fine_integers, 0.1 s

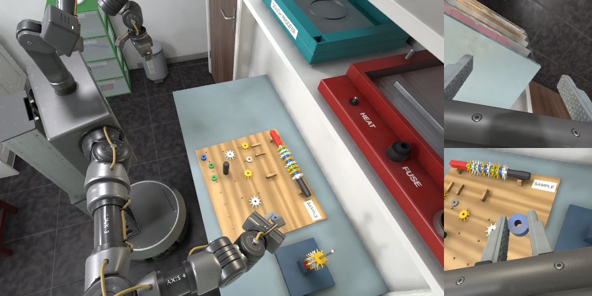R 421 -623 247, 77 21 -61, 26 -96 0, 25. L 350 189 334, 0 0 -100, 0 100 0, 110. Base. Camera 144 -731 1017, 30 46 -83, 84 -54 1
42100,-62262,24746,-26913,-3637,-13347,2452,34959,18950,33364,14,-31406,-4,11000,0,0,0

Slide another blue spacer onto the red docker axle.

43688,-66648,28415,-27653,-1557,-13856,0,34955,18966,33373,14,-31410,1,11000,1,4,-4
